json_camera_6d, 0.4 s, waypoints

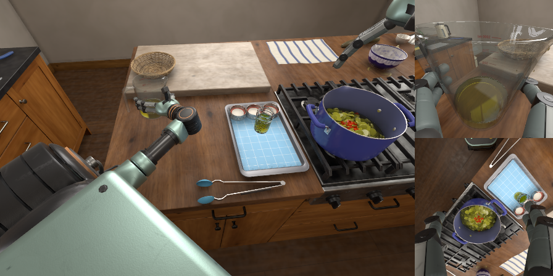R 350 -137 418, 0 64 77, -78 -48 40, 126, tips 0 -75 146, 12 74 147, -12 74 147. L -216 -159 800, -67 -44 59, 74 -42 53, 108, tips 0 62 146, 12 -64 147, -12 -62 146. Camera 644, 0 -64 -77
{"right": {"position": [0.350, -0.137, 0.418], "rotation": [-0.625, 0.598, -0.501, -0.780, -0.479, 0.402], "gripper": 0.126, "thumb": [0.000, -0.075, 0.146], "index": [0.012, 0.074, 0.147], "middle": [-0.012, 0.074, 0.147]}, "left": {"position": [-0.216, -0.159, 0.800], "rotation": [-0.016, -0.793, -0.609, 0.740, -0.419, 0.527], "gripper": 0.108, "thumb": [0.000, 0.062, 0.146], "index": [0.012, -0.064, 0.147], "middle": [-0.012, -0.062, 0.146]}}

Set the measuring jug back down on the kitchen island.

{"right": {"position": [0.351, -0.136, 0.418], "rotation": [-0.625, 0.599, -0.500, -0.780, -0.479, 0.401], "gripper": 0.126, "thumb": [0.000, -0.075, 0.146], "index": [0.012, 0.074, 0.147], "middle": [-0.012, 0.074, 0.147]}, "left": {"position": [-0.284, -0.128, 0.826], "rotation": [-0.152, -0.728, -0.669, 0.568, -0.618, 0.543], "gripper": 0.092, "thumb": [0.000, 0.035, 0.148], "index": [0.012, -0.043, 0.149], "middle": [-0.012, -0.043, 0.148]}}
